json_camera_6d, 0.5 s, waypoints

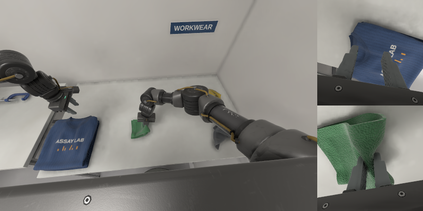R -91 132 818, -14 58 80, 99 5 14, 13. L -443 14 610, -1 45 89, 9 89 -45, 40. Base. Head -5 55. Camera 1570, 0 -57 -82
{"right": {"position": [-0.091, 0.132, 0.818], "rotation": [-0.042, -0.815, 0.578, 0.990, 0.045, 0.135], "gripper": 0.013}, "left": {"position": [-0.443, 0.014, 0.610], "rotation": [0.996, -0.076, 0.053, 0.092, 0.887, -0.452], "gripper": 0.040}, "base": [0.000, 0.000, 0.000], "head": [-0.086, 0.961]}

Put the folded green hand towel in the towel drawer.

{"right": {"position": [-0.100, 0.069, 0.663], "rotation": [-0.091, -0.814, 0.573, 0.996, -0.069, 0.060], "gripper": 0.007}, "left": {"position": [-0.443, 0.015, 0.610], "rotation": [0.996, -0.076, 0.052, 0.092, 0.887, -0.452], "gripper": 0.040}, "base": [0.000, 0.000, 0.000], "head": [-0.084, 0.960]}
